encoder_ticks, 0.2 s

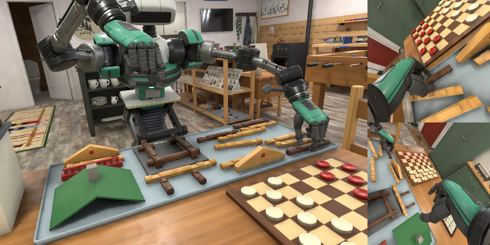R joints 109 37 -69 63 88 -76 -8, 694 -195 259, 0 1 -100, 82 57 0, 41, tips 15 8 125, 15 85 126, 7 44 74, -10 40 66, -21 39 59. L joints 93 36 -84 56 68 -50 24, 751 263 23, 0 1 -100, -100 4 0, 12, tips 15 -28 124, 15 -66 126, 7 -43 74, -10 -40 66, -22 -39 59. Torso joints 153. Base. Camera 1216 -326 340, -88 36 -32, 40 91 -6
3287,2465,1261,2767,3053,1185,1953,41,15,8,125,15,85,126,7,44,74,-10,40,66,-21,39,59,3108,2452,1090,2687,2820,1479,2325,12,15,-28,124,15,-66,126,7,-43,74,-10,-40,66,-22,-39,59,153,0,0,2048

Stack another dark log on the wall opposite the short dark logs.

3287,2466,1261,2768,3053,1185,1952,41,15,8,125,15,84,126,7,44,73,-10,40,65,-21,39,59,3108,2453,1090,2687,2820,1479,2325,5,15,-32,124,15,-60,126,7,-43,74,-10,-40,66,-21,-39,59,153,0,0,2048
